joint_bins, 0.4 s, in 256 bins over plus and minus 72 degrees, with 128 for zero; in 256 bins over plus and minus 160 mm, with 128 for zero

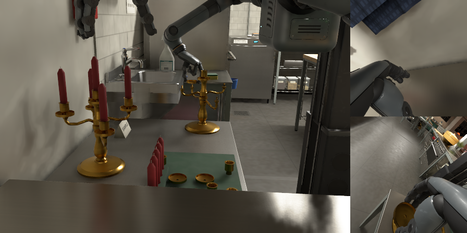R joints 53 92 -80 103 112 -89 -148, 363 -456 1001, 1 -1 -100, -96 26 -1, 50, tips 17 14 124, 27 80 125, 6 80 124, -14 43 56. L joints -15 76 31 126 57 -91 56, 461 489 1262, 0 0 -100, -82 -58 0, 96, tips 17 13 122, 29 -106 123, 6 -107 125, -18 -107 121. Torso joints 816. Base. Camera 321 1035 1280, 8 -95 -30, -100 -8 1

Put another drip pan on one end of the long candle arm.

129 128 125 128 127 130 128 93 127 128 127 128 128 128 128 128 128 128 128 128 128 128 128 128 128 128 128 255 128 128 128 128 128 128 128 128 128 128 128 128 128 128 128 128
